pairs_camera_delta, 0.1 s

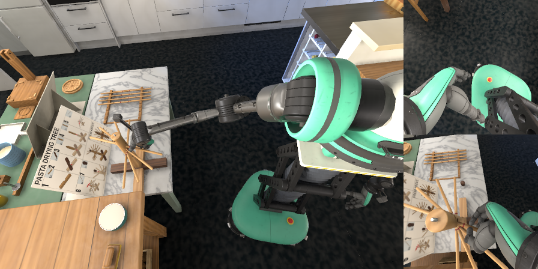R -299 60 815, -56 63 53, 26 -47 84, 0, tips 17 34 107, 19 54 109, 6 44 68, -10 41 61, -22 40 55. L 770 351 1005, -65 26 71, -55 -81 -21, 96, tips 15 12 123, 21 -106 124, 4 -106 125, -13 -107 122, -28 -104 102. Base. Camera 1718, -3 -53 -85

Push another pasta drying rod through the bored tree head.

R: position x=-9 y=-2 z=+1 rotation rx=+0.1 ry=-0.1 rz=+0.1 grip=+1 thumb thumb_x=+0 thumb_y=+3 thumb_z=-1 index index_x=+1 index_y=-4 index_z=-2 middle middle_x=+0 middle_y=+0 middle_z=+0 ring ring_x=+0 ring_y=+0 ring_z=+0 little little_x=+0 little_y=+0 little_z=+0 | L: position x=+0 y=+0 z=+0 thumb thumb_x=+0 thumb_y=+0 thumb_z=+0 index index_x=+0 index_y=+0 index_z=+0 middle middle_x=+0 middle_y=+0 middle_z=+0 | base forward=+0 left=+0 turn_left=+0.0
